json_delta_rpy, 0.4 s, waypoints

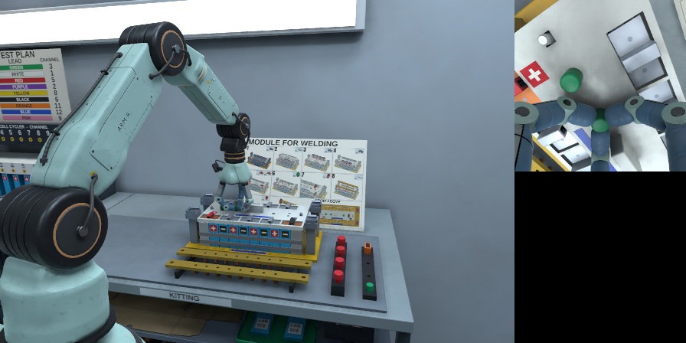R 523 -113 106, -1 0 -100, 50 -87 -1, 10, tips 0 -13 132, 11 7 132, -11 7 131. Base. Camera -453 -438 526, 93 25 -28, 25 -97 -3

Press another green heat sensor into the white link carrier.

{"arm": {"position": {"x": -0.1, "y": 0.0, "z": -14.3}, "rotation": {"roll": 0.0, "pitch": 0.2, "yaw": 0.0}, "grip": 0.00, "thumb": {"thumb_x": 0.0, "thumb_y": 14.2, "thumb_z": -10.1}, "index": {"index_x": -18.3, "index_y": -11.2, "index_z": -16.1}, "middle": {"middle_x": 18.3, "middle_y": -11.3, "middle_z": -16.1}}, "base": {"forward": 0.0, "left": -0.1, "turn_left": 0.0}}
